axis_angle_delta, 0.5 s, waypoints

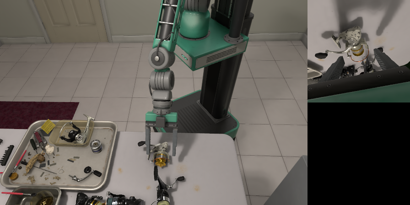R 490 451 61, 33 53 -78, -84 55 2, 83. Camera 679 859 778, -28 -64 -71, -89 45 -6

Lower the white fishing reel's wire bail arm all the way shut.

position: -2.1 -3.2 6.4; rotation: -0.92 0.40 -0.05 8.0; gripper: 11.0
